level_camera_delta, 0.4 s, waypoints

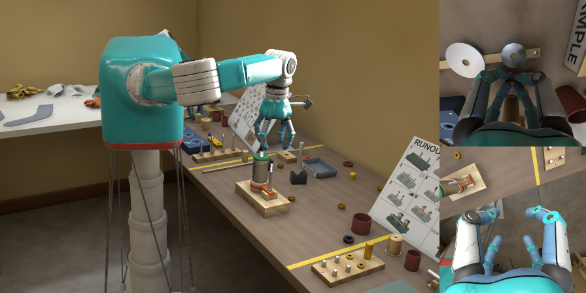R 157 450 1147, 0 100 1, -61 0 -79, 60, tips 0 -37 123, 37 0 123, 0 36 124, -37 0 123. L -107 754 2245, 0 100 0, 44 0 90, 12, tips 0 13 122, 17 0 123, 0 -13 122, -11 0 122. Base. Camera 771, 1 38 93, 100 -3 0

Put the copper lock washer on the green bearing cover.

R500500500500500500499t500500500i500500500m500500500r501500500 L502437499500500500488t500487493i480500489m500518489r518500489 B500500500
